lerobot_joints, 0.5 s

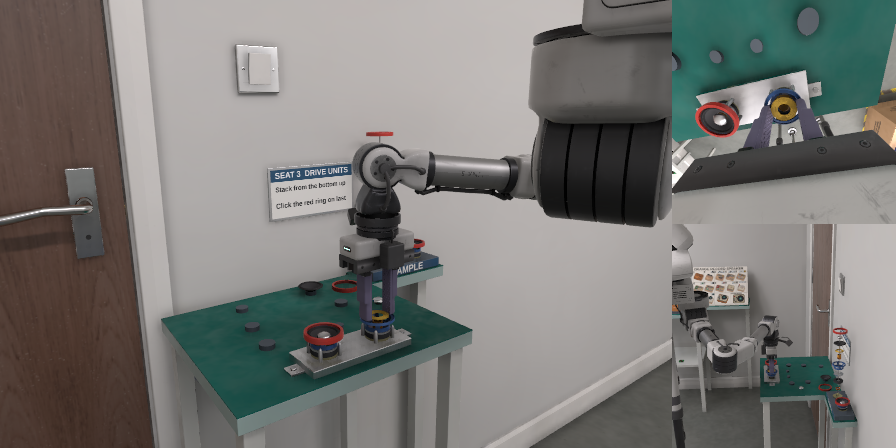R joints 83 80 -92 136 -98 96 -115, 563 -84 59, 0 0 -100, -22 -98 0, 35. Torso joints 632. Base. Camera 121 467 354, 67 -70 -22, -73 -69 -2
{"j1.pos": 83.3, "j2.pos": 80.0, "j3.pos": -91.6, "j4.pos": 136.2, "j5.pos": -98.2, "j6.pos": 96.0, "j7.pos": -114.9, "grip.pos": 31, "t1.pos": 631.9, "forward.pos": 0.0, "left.pos": 0.0, "turn_left.pos": 0.0}

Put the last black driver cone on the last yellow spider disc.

{"j1.pos": 82.9, "j2.pos": 80.6, "j3.pos": -90.3, "j4.pos": 135.8, "j5.pos": -97.0, "j6.pos": 96.4, "j7.pos": -114.9, "grip.pos": 45, "t1.pos": 631.9, "forward.pos": -0.1, "left.pos": -0.1, "turn_left.pos": 0.0}
